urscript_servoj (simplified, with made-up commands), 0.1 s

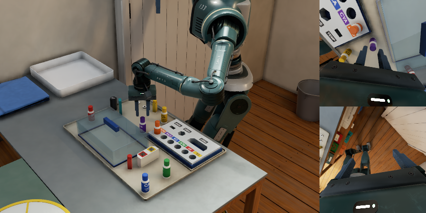R joints -7 118 27 129 123 -87 46, 306 -294 350, 0 0 -100, 0 -100 0, 110. L joints 29 65 -37 114 69 -94 130, 384 340 106, 0 0 -100, 100 5 0, 32. Torso joints 439. Base. Camera 353 1710 985, -2 -85 -53, -100 3 0
right: servoj([-0.1153, 2.0596, 0.4715, 2.2441, 2.1532, -1.5110, 0.8018])
right: rq_move(0)
left: servoj([0.5148, 1.1413, -0.6454, 1.9891, 1.1986, -1.6409, 2.2629])
left: rq_move(182)
set_torso([0.439])
set_base([0.000, 0.000, 0.0000])

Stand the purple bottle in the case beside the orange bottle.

left: servoj([0.5149, 1.1389, -0.6469, 1.9858, 1.1951, -1.6382, 2.2617])
set_base([0.000, 0.000, -0.0001])
